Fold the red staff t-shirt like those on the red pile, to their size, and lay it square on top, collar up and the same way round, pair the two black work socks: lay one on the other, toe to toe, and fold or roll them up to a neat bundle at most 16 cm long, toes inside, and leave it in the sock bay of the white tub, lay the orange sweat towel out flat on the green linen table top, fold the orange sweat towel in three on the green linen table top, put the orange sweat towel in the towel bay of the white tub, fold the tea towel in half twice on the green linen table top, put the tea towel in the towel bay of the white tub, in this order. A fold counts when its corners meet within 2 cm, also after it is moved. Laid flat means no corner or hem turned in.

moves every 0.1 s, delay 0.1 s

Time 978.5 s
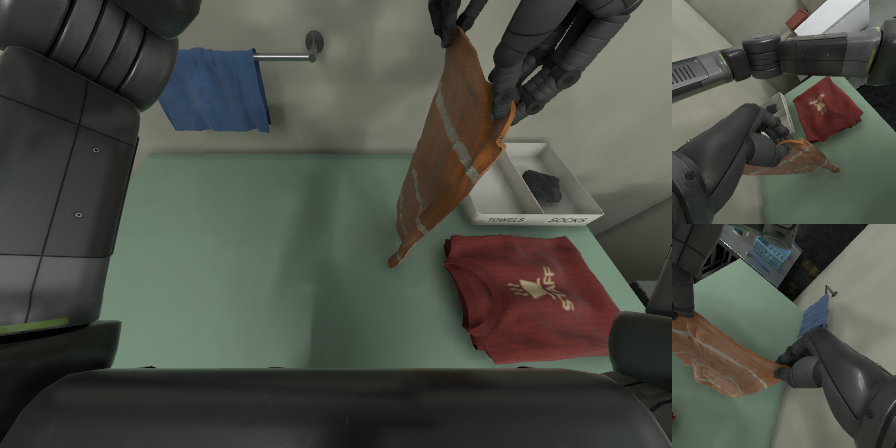C557 R538534354500600500400500504000t517541626i523552626m503549625r488547622l472549609e595526300 L537534306500600500400500491000t515455622i522444625m504444625r487449622l472447610e444521312 E500554

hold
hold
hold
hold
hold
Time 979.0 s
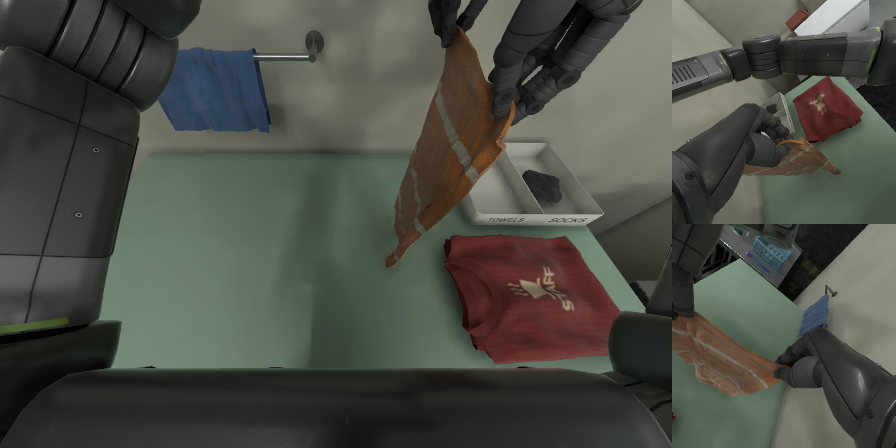C557 R538534354500600500400500504000t517541626i523552626m503549625r488547622l472549609e595526300 L537534306500600500400500491000t515455622i522444625m504444625r487449622l472447610e444521312 E500554

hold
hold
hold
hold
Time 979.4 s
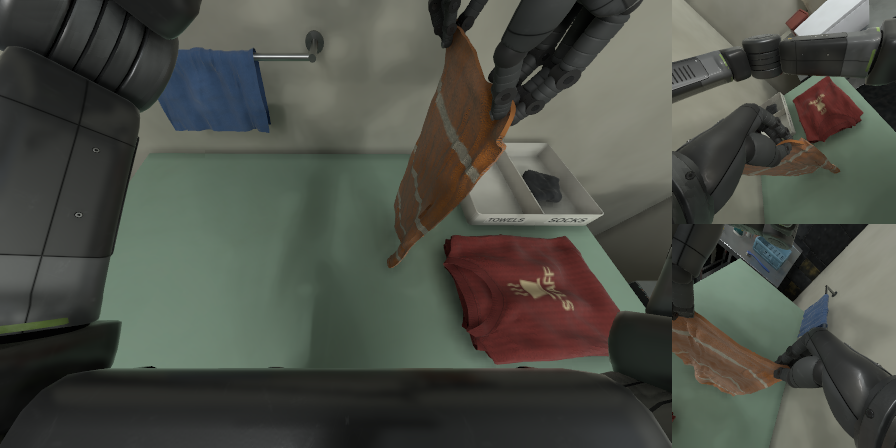C557 R538534354500600500400500504000t517541626i523552626m503549625r488547622l472549609e595526300 L537534306500600500400500491000t515455622i522444625m504444625r487449622l472447610e444521312 E500554

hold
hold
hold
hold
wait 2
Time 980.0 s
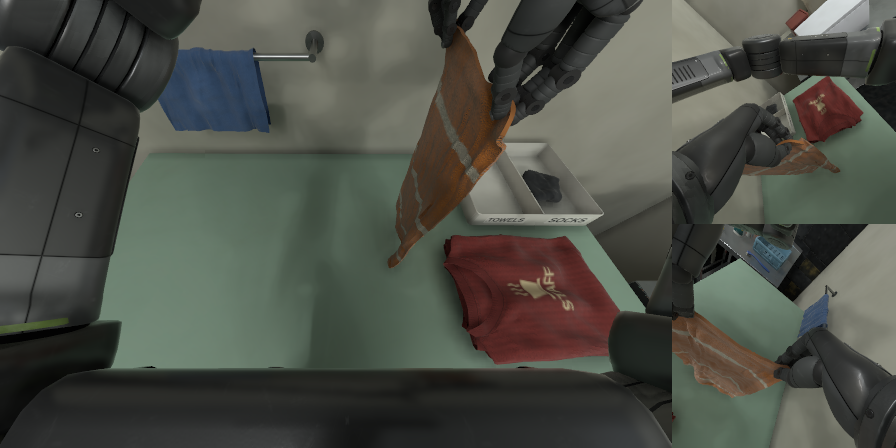C557 R538534354500600500400500504000t517541626i523552626m503549625r488547622l472549609e595526300 L537534306500600500400500491000t515455622i522444625m504444625r487449622l472447610e444521312 E500554

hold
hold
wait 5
R496499499 L496499499
R493500499 L493499499
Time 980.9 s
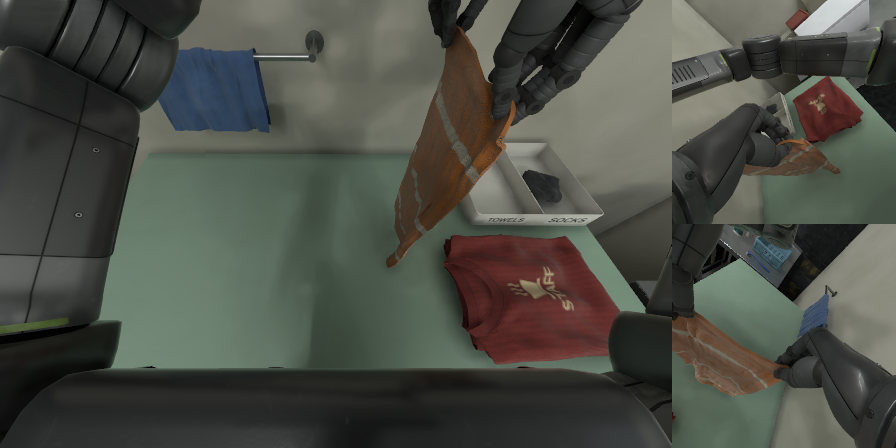C557 R538534354500600500400500504000t517541626i523552626m503549625r488547622l472549609e595526300 L537534306500600500400500491000t515455622i522444625m504444625r487449622l472447610e444521312 E500554

R487501500 L488500498e490499500
R483501500 L483501498
R479502500 L478503497
R477503500 L477504498
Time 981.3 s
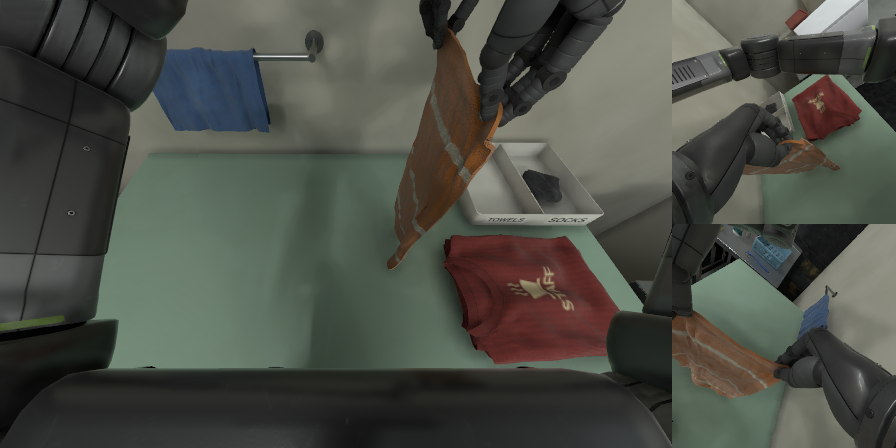C557 R534534354500600500400500504000t517541626i523552626m503549625r488547622l472549609e593525301 L534534306500600500400500491000t515455622i522444625m504444625r487449622l472447610e440521312 E500554

R477504500 L477504498
R477505500 L477504499
R477505499e491499505 L477505498
R477506499e492497503 L477506498
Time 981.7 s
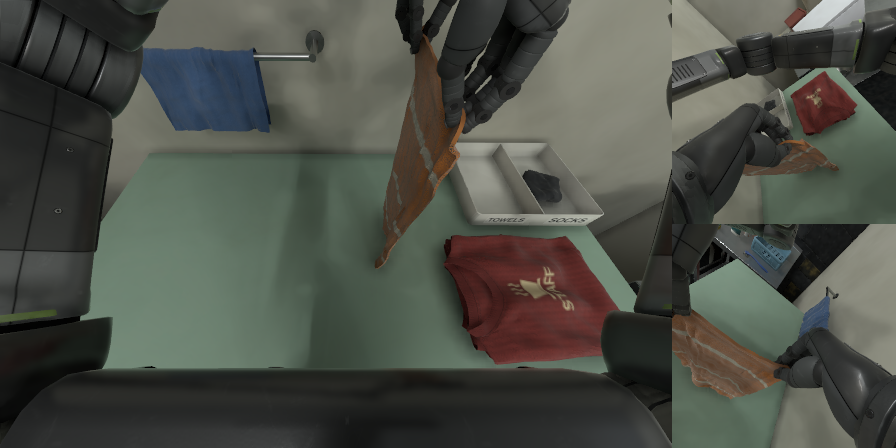C557 R526536355500600500400500504000t517541626i523552626m503549625r488547622l472549609e590526304 L526536306500600500400500491000t515455622i522444625m504444625r487448622l472447610e433524313 E500554

R478506499e492500504 L478507498
R479508499e492503505 L478508498
R480510499 L479510499
R480512499 L481512499
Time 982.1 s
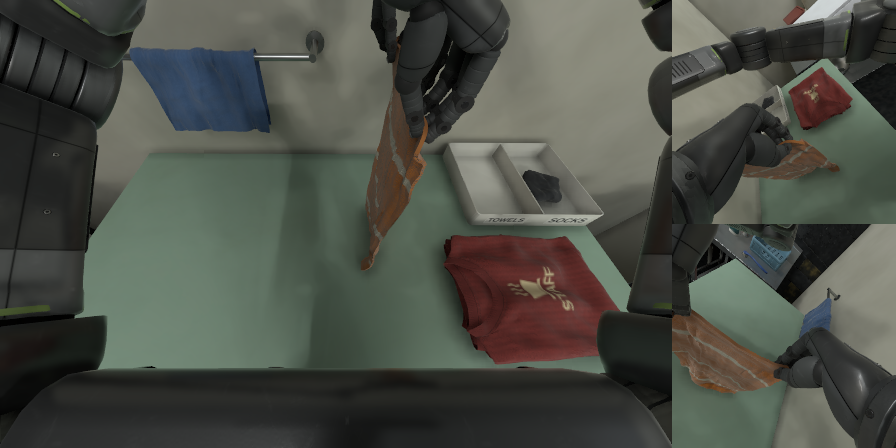C557 R518539355500600500400500504000t517541626i523552626m503549625r488547622l472549609e587526305 L517539306500600500400500491000t515455622i522444625m504444625r487448622l472447610e425528313 E500554

R482513499 L482513499
R483514499 L482514498
R483515499 L482515498
R483515499 L483515498
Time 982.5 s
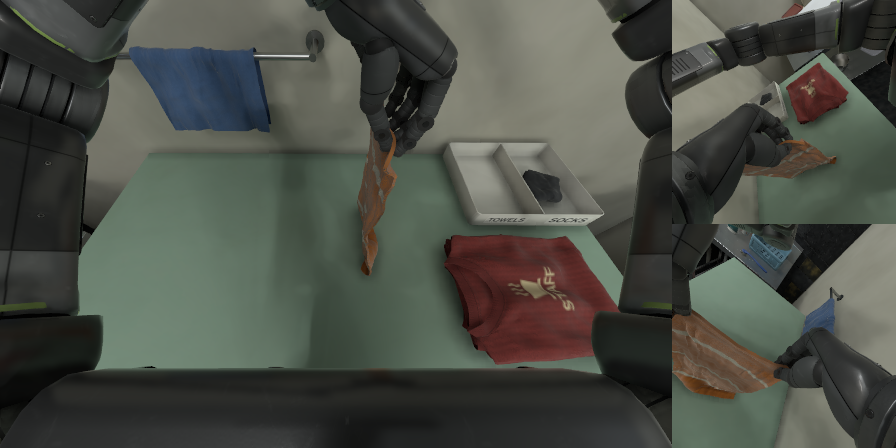C557 R511544354500600500400500504000t517541626i523552626m503549625r488547622l472549609e585528307 L510544306500600500400500491000t515455622i522444625m504444625r487448622l472447610e418532312 E500554

R483515499 L484515499
R483515500 L484515499
R484515500 L484516499e480511494
R485515499 L484515499e481511494
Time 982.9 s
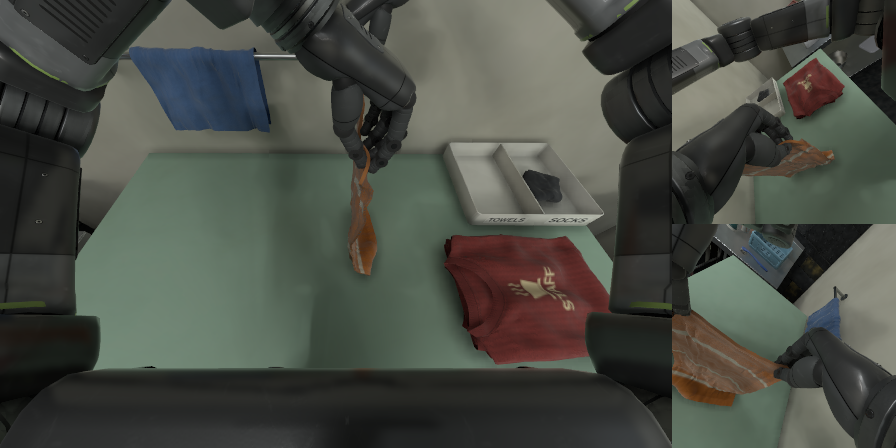C557 R505551355500600500400500504000t517541626i523552626m503549625r488547622l472549609e582531309 L504551306500600500400500491000t515455622i522444625m504444625r487448622l472447610e411538311 E500554

R486515498 L485515498
R487514499 L488514498
R491510499 L491510499
R494506499 L494506499
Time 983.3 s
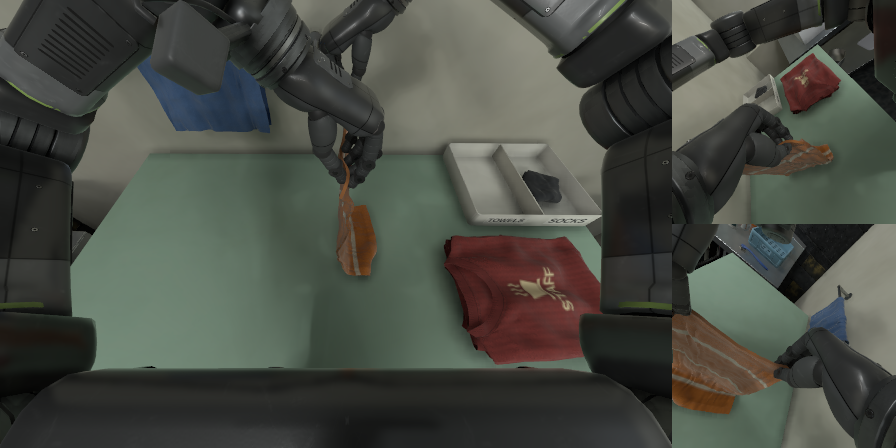C557 R499557355500600500400500504000t517541626i523552626m503549625r488547622l472549609e580533311 L499557306500600500400500491000t515455622i522444625m504444625r487448622l472447610e405543310 E500554

R498502499
hold
hold
hold
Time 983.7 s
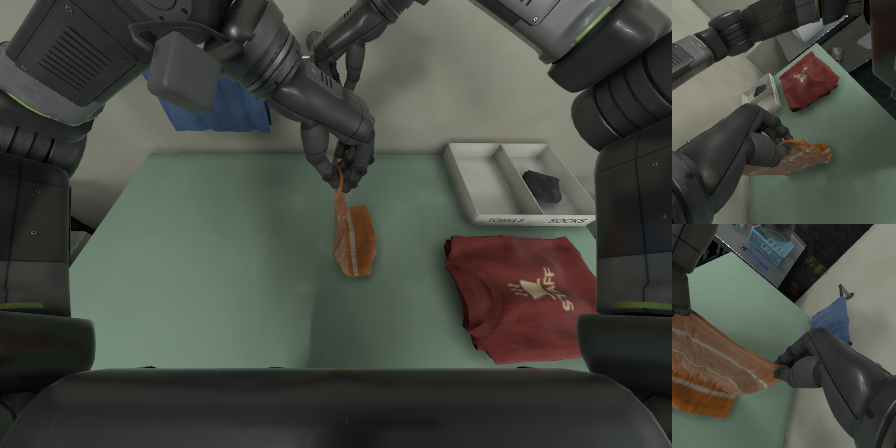C557 R497559355500600500400500504000t517541626i523552626m503549625r488547622l472549609e580534312 L497559306500600500400500491000t515455622i522444625m504444625r487448622l472447610e403544309 E500554

hold
hold
hold
hold
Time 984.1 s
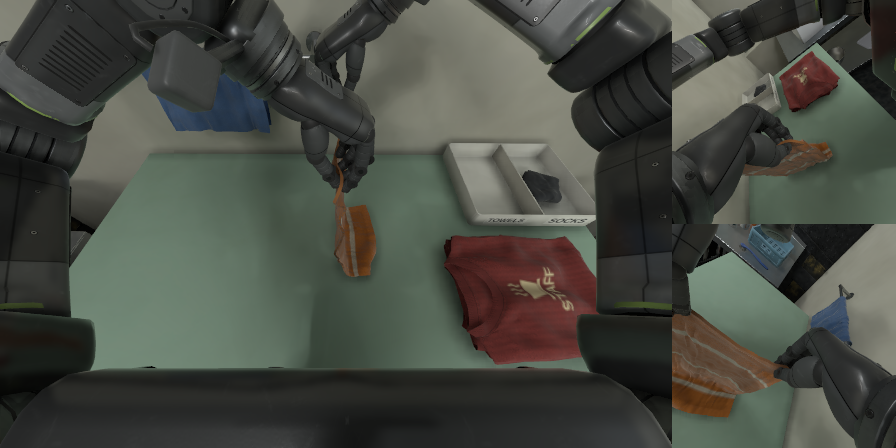C557 R498559355500600500400500504000t517541626i523552626m503549625r488547622l472549609e580534312 L497559306500600500400500491000t515455622i522444625m504444625r487448622l472447610e403544309 E500554

hold
hold
hold
hold
